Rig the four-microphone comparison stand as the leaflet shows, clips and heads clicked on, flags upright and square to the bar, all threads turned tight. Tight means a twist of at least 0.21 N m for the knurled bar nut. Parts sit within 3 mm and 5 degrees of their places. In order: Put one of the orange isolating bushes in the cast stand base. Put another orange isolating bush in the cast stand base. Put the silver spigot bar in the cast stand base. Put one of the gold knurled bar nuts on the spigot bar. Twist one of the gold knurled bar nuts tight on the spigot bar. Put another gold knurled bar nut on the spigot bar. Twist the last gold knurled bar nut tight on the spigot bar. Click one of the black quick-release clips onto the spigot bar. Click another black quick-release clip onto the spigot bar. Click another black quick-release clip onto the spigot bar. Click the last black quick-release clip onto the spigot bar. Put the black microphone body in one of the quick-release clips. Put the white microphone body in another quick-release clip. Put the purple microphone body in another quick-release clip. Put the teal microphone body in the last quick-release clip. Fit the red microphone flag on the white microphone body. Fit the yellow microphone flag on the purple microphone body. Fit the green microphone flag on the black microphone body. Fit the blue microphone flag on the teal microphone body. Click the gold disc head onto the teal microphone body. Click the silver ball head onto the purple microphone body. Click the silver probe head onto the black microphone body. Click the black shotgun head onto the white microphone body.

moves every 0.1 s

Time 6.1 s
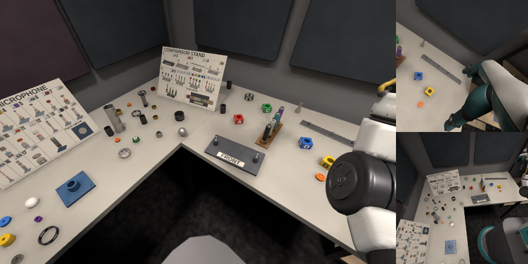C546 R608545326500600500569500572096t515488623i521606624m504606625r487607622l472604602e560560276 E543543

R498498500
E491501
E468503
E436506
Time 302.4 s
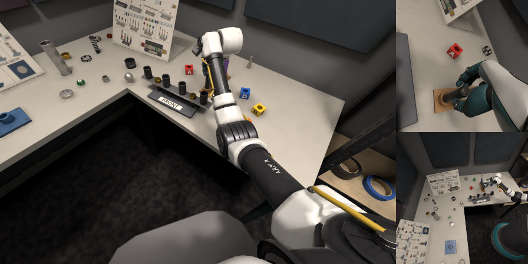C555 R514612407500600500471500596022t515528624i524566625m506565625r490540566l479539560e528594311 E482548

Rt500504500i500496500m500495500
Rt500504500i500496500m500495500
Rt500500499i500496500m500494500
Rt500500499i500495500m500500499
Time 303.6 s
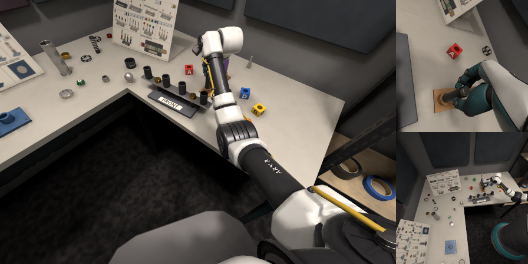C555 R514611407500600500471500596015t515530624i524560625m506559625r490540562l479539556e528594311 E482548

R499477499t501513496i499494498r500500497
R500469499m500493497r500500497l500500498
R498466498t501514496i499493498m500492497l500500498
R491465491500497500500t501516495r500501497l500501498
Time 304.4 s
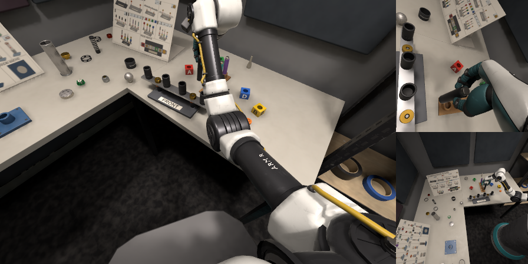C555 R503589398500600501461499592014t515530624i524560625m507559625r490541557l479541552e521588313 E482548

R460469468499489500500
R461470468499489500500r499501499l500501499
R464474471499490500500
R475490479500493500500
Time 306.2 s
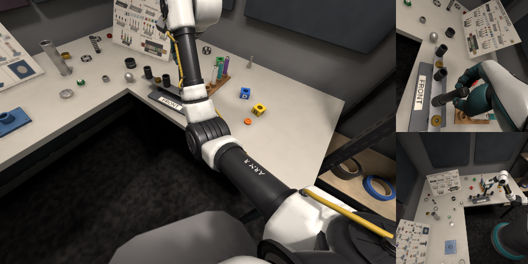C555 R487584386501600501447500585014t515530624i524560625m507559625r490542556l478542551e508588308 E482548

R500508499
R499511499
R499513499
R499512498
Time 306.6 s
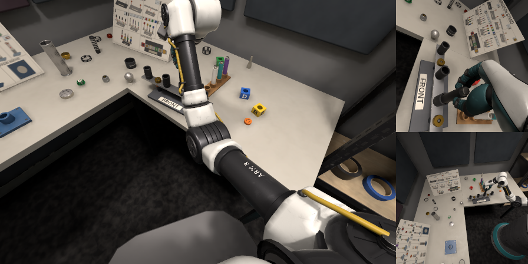C555 R487589386501600501447500585014t515530624i524560625m507558625r490543556l478542550e508591306 E482548

R499509498
R499506498
R499502499
R500502499
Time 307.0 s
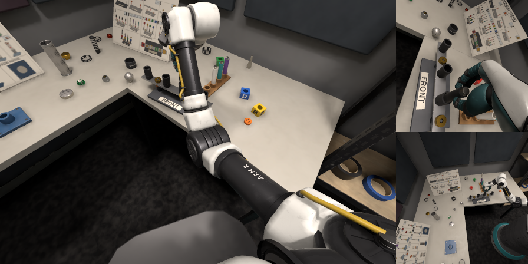C555 R487592386501600501447500585014t515530624i524560625m507558625r490543556l478542550e508593305 E482548

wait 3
Rt500513496i499495498m499492496
Rt500504499i500498500m500497499
Rt500499500i500501500m500501500
Rt500497500i500503500m500503500
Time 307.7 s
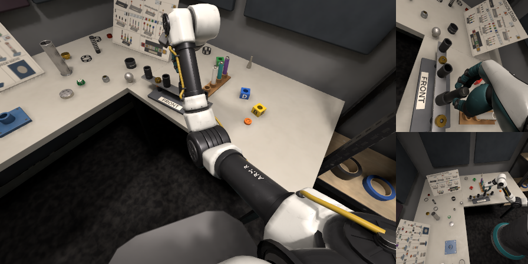C555 R487593386501600501447499585017t515528624i524561625m507560625r490543556l478542550e509593305 E482548

R499499498t500495500i500505500m500505500
Rt500489500i500513500m500516500r500500503l500499503
Rt500493500i500510500m500513500r500499504
R499498499m500508500r500498507l501498506
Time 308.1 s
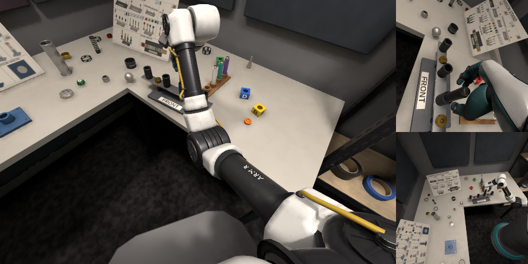C555 R487593386501600501447500585038t515520624i524572625m506573625r490542559l478541553e509593305 E482548

Rl500499503
Rr500500503
Rr500500502l500500502
Rr500500502
R500496499
R500487499r500500502l501500502
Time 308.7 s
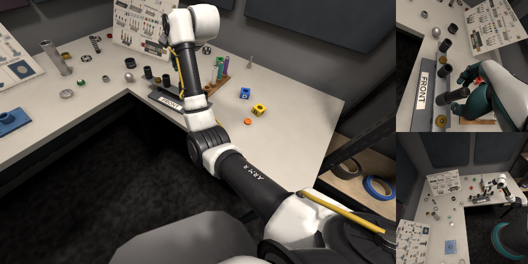C555 R487593386501600501447500585039t515520624i524573625m506573625r490541565l478540558e509593305 E482548

R500476499r500499501
R501468500
R504468503500501500500
R516483513500504500500
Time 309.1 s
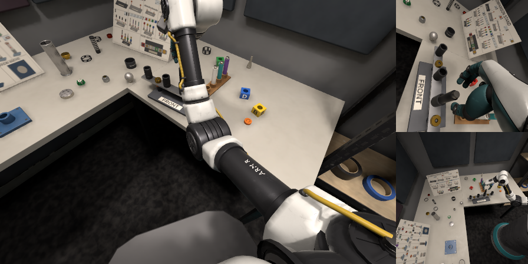C555 R488583387501600501447499585039t515520624i524573625m506573625r490540566l479540559e508587309 E482548

R529501524500506500500
R538516532499508500500
R540518534500508501500
R540519534500509501500
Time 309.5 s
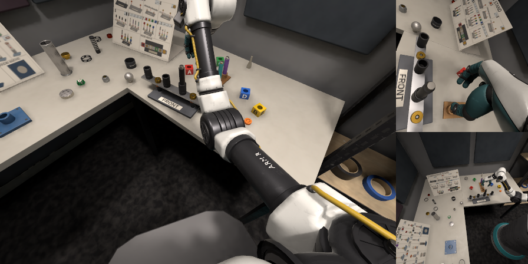C555 R500587398501600500455501589039t515520624i524573625m506573625r490540566l479540559e518585314 E482548

R540518534501509500500
R540518534500509500500
R539517533501509500500
R532514526501507500500
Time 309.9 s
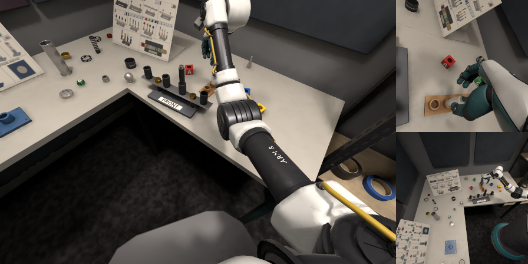C555 R516594411500600499466501594039t515520624i524573625m506573625r490540566l479540559e528581318 E482548

R523510519501505500500
R511504509
R503500502
hold
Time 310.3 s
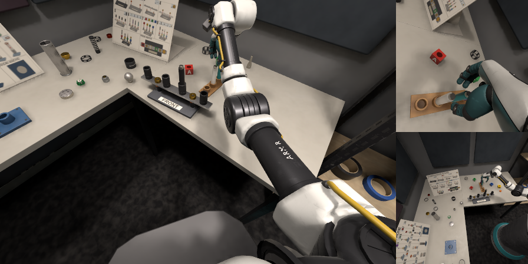C555 R522598416500600500470500595039t515520624i524573625m506573625r490540566l479540559e531577320 E482548

hold
hold
R500507499
R500517499
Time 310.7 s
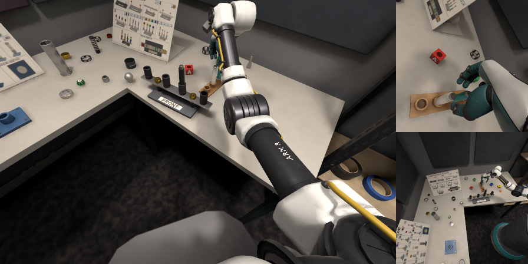C555 R522600417500600500470500595039t515520624i524573625m506573625r490540566l479540559e531578320 E482548

R500525499
R500525499
R500523499
R499520498
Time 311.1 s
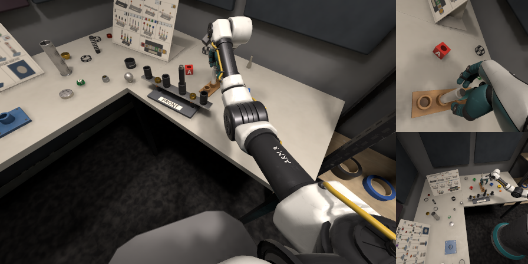C555 R522610417500600500470500595039t515520624i524573625m506573625r490540566l479540559e532583318 E482548

R499512498
hold
hold
hold
Rt500505500i500495500m500495500
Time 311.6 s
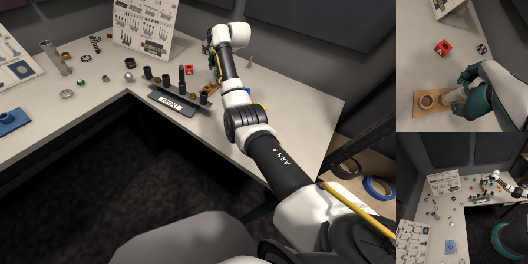C555 R522612417500600500470500595038t515520624i524573625m506573625r490540566l479540559e532584317 E482548

hold
Rt500505500m500495500
Rt500504500i500495500m500495500
Rt500504500m500495500
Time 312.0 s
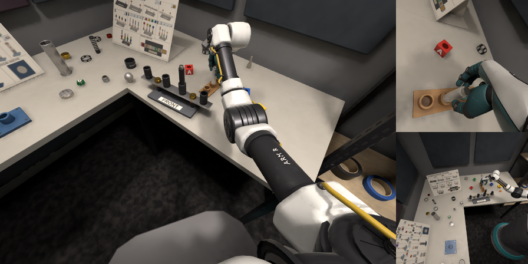C555 R522612417500600500470500595026t515526624i524567625m506566626r490540566l479540559e532584317 E482548

Rt500504500i500495500m500495500
Rt500504500i500495500m500495500
Rt500504500i500495500m500495500
Rt500504500i500495500m500494500
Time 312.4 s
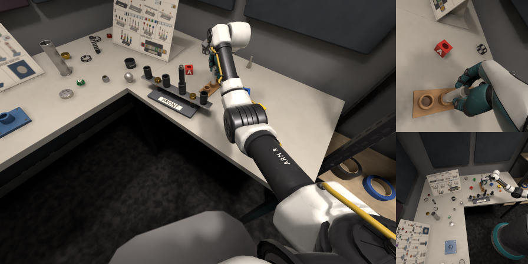C555 R522612417500600500470500595017t515529625i524561626m506561626r490540566l479540559e532584317 E482548

Rt500501500i500499500m500499500
Rt500508498i499497499m500497498r500500499
Rt501515496i498495498m499495497r500500497l500500497
Rt502518494i498492497m499492496
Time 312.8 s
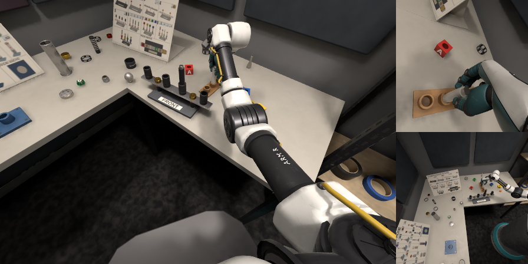C555 R522612417500600500470500595015t515531624i523561625m506560625r490540564l479540558e532584317 E482548

Rr500500497
R500497498t502517494i499490497m500491496r500500497l501501498
R500494499t501517495l501501498
R500489499r500500497l501501498
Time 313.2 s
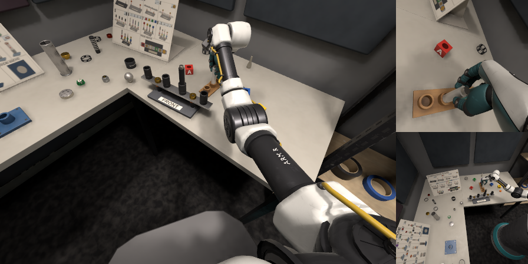C555 R522611417500600500470500595014t516531624i524560625m506560625r490540561l479540555e532584317 E482548

R499481499r500501497l500500498
R499473498
R499465498i498491497r500501497l500500498
R492463496500499500500
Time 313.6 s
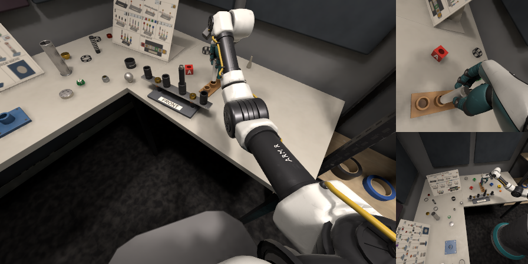C555 R522602417500600500470500595014t515531624i524560625m506560625r490541558l479541553e531581319 E482548

R480465492500496500500
R465467488500492500500r500501499l500501499
R456469486500490499500
R451469484500489499500
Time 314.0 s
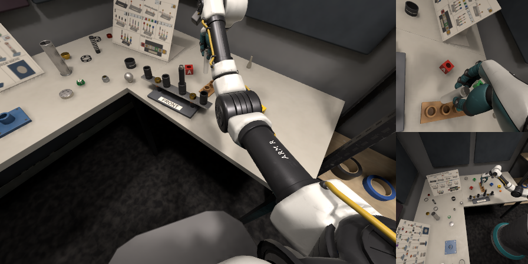C555 R509590413500600500461500592014t515531624i524560625m506560625r490542556l478542551e525575319 E482548

R450469484500488500500r499502499
R450470483500488500500
R451470484500488500500
R456474485500489500500
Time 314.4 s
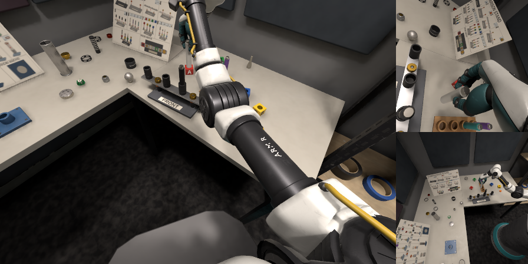C555 R490579407501600500447500585014t515531624i524560625m506560625r490543556l478542551e515569319 E482548

R466478488500492501500
R478486492500495501500
R490492496
R497497498500499500500
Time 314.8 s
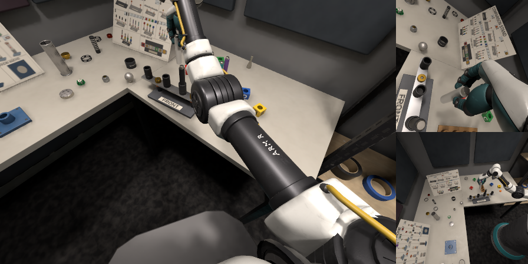C555 R483575405500600500442500581014t515531624i524560625m506560625r490543556l478542551e511564318 E482548

hold
hold
B501500501
B505498511
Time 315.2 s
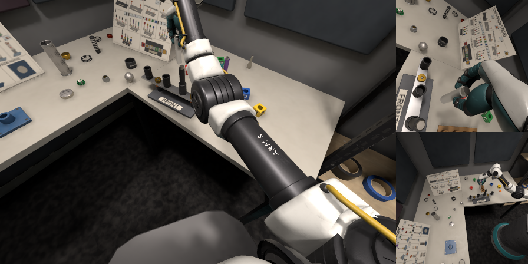C555 R483575405500600500442500581014t515531624i524560625m506560625r490543556l478542551e511564318 E482548

B512496528
B519493546
B524492555
B524492554
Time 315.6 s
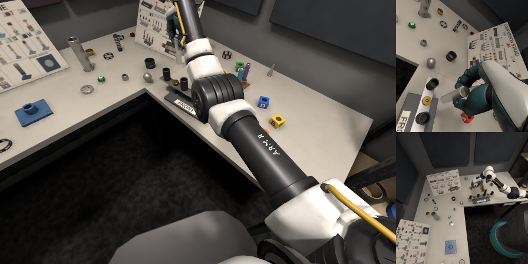C555 R483576406500600500442500581014t515531624i524560625m506560625r490543556l478542551e513563317 E482548

B519494542
B510497524
hold
hold
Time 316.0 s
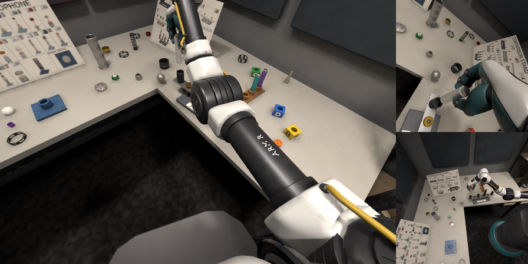C555 R483575404500600500442500581014t515531624i524560625m506560625r490543556l478542551e511564317 E482548

hold
hold
hold
hold
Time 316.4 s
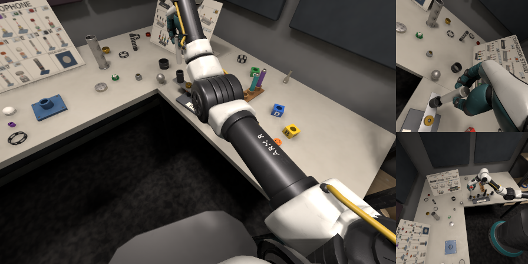C555 R483575405500600500442500581014t515531624i524560625m506560625r490543556l478542551e511564318 E482548

hold
hold
hold
hold
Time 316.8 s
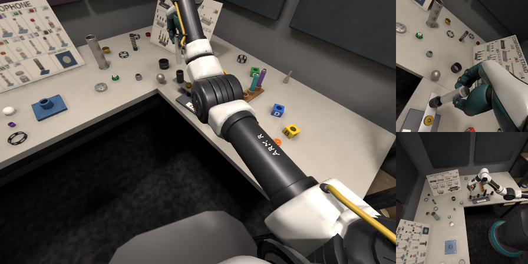C555 R483575405500600500442500581014t515531624i524560625m506560625r490543556l478542551e511564318 E482548

R499506499
R500514498
R500518498
R500515498
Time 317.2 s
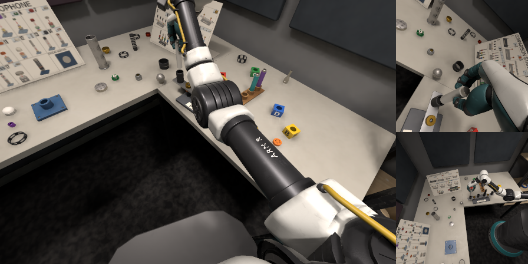C555 R483580405500600500442500581014t515531624i524560625m506560625r490543556l478542551e511567317 E482548

R499508498
hold
hold
hold
R500500499500500501500
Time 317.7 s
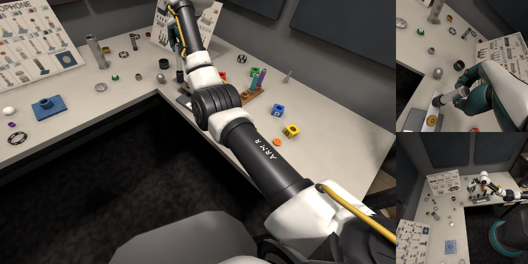C555 R483582405500600500442500581014t515531624i524560625m506560625r490543556l478542551e511569317 E482548

R501502500t500517494m500492497
R501503499499500501500
R500503499
R500504498
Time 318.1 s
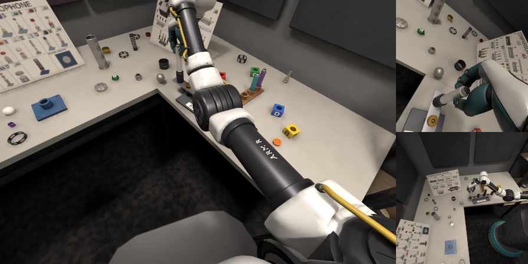C555 R483584405499600499442500581014t515531624i524560625m507561626r490543556l478542551e512570317 E482548

R500505498
R499508498
R499510498
R499513498
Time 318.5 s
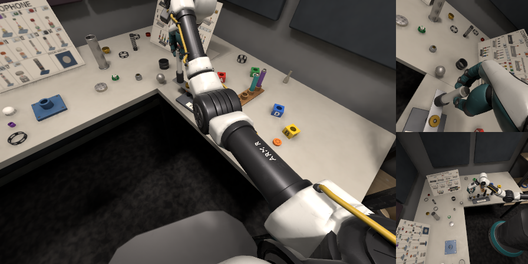C555 R483588405499600499442500581014t515531624i524560625m507561626r490543556l478542551e512572316 E482548

R500512498
R500509499
R500505499
R499503499
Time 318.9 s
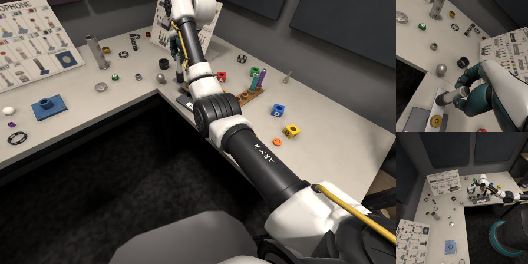C555 R484592405499600499442500581014t515531624i524560625m507561626r490543556l478542551e512575316 E482548

R499502498
R499501498
Rt502517495i498490497
hold
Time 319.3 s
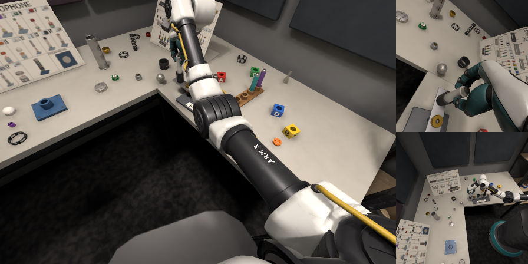C555 R483593405499600499442500581014t515531624i524560626m507560626r490543556l478542551e512576316 E482548

hold
Rt501509498i499495499m499496499
Rt500501500i500501500m500501500
Rt500498500i500503500m500503500
Rt500496500i500505500m501505500
Rt500490499i500511499m500512499r500499502l500499502
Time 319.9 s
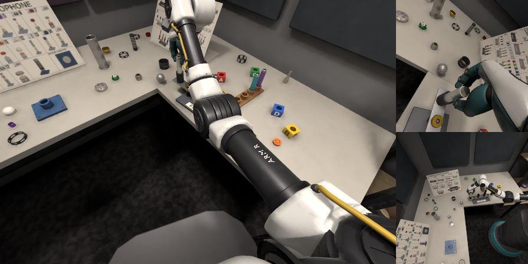C555 R483593405499600499442500581020t515528625i524563626m507563626r490543556l478542551e512576316 E482548

Rt500489500i500511500m500511500r501497503l500500503
Rt500494500r500499505l501498505
Rm500502500r500499503l500499503
Rr500501505l501498504
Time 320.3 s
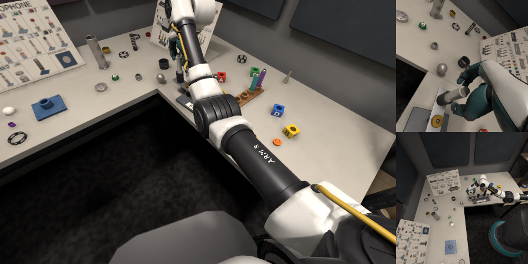C555 R483593405499600499442500581039t515520624i524574626m507574625r490541560l478540556e512576316 E482548

Rr500499505
Rl501499503
Rr500499503
R500491498
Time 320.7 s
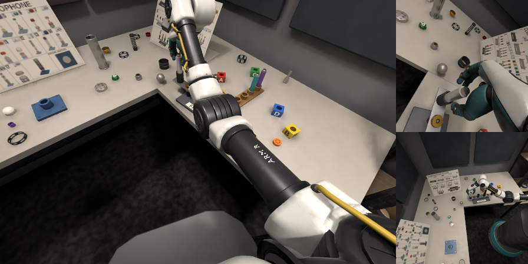C555 R483593405499600499442500581039t515520624i524574626m507573625r490540565l479539559e512576316 E482548

R500479499
R502468499
R505464499
R518472500500503500500
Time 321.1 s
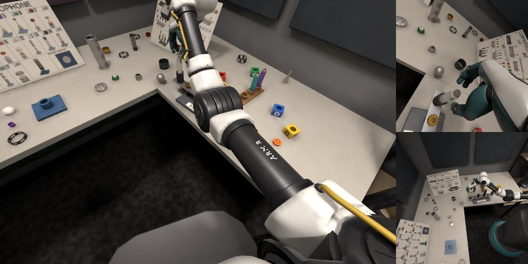C555 R484584405499600499442500581039t515520624i524574626m507573625r490540566l479539559e512570317 E482548

R537484502500506500500
R554496503500509500500
R561500504500510500500
R562500504500510499500
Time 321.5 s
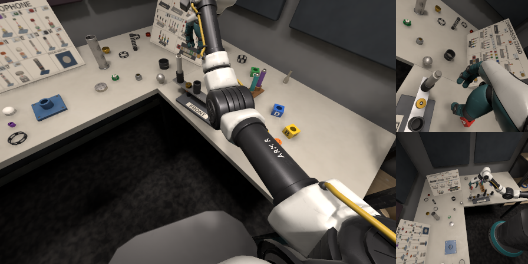C555 R502581407498600499450500587039t515520624i524574626m507573625r490540566l479539559e521573319 E482548

R561499503500510499500
R561500503500510499500
R562500503500510500500
R562500504500509500500
